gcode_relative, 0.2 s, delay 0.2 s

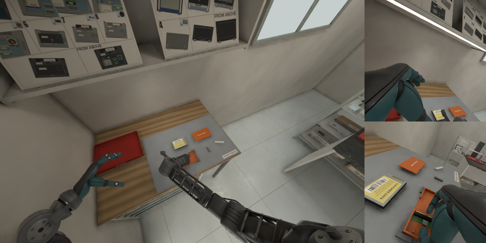R 487 -146 21, 22 1 -98, 0 -100 -1, 18, tips 17 24 106, 17 70 107, 6 43 74, -10 40 66. L 458 136 340, 0 -84 -54, -99 8 -13, 96, tips 15 12 123, 21 -106 124, 4 -106 125, -13 -107 122. Base. Camera 227 -31 833, 55 -25 -80, -42 -91 0

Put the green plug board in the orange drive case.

T1 G91 G1 X-0.2 Y-3.5 Z-1.3 A1.0 B0.4 C0.3 S18.2
